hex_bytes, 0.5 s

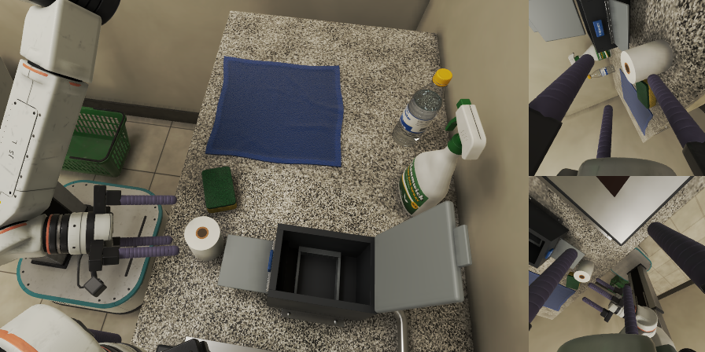R -129 477 -20, 0 100 0, -15 0 -99, 116. L -163 598 207, 93 33 15, -32 95 -5, 91. Camera 677, 1 88 47, 100 -1 0

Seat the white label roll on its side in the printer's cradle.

8057FD8018008008000007FA86C88680080080037D
